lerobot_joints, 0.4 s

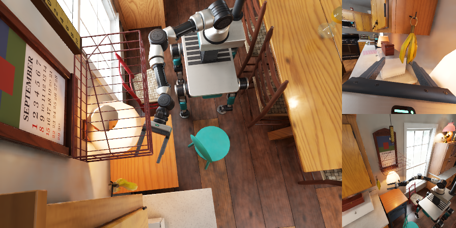R joints 77 91 92 85 12 -33 83, 732 -449 323, 90 -42 -10, -42 -90 -8, 98. Torso joints 325. Camera 889 -313 1449, -30 -1 -95, 10 99 -4
{"j1.pos": 77.4, "j2.pos": 91.1, "j3.pos": 91.8, "j4.pos": 84.5, "j5.pos": 12.0, "j6.pos": -32.5, "j7.pos": 82.5, "grip.pos": 77, "t1.pos": 325.0}

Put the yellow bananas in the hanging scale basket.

{"j1.pos": 73.0, "j2.pos": 99.0, "j3.pos": 98.4, "j4.pos": 79.4, "j5.pos": -2.0, "j6.pos": -39.5, "j7.pos": 89.4, "grip.pos": 77, "t1.pos": 325.0}
